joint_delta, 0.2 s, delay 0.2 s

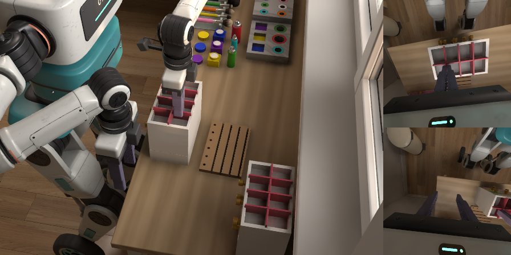R joints 106 81 -91 130 -78 100 -135, 321 -330 227, 0 0 -100, -9 100 0, 60. L joints 97 1 -93 95 -83 86 -81, 360 -74 173, 0 -1 -100, -9 100 -1, 3. Torso joints 346. Base. Camera 638 -865 1090, -19 62 -76, 95 30 0

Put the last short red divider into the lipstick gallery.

L500500500501500500501510 B500500500
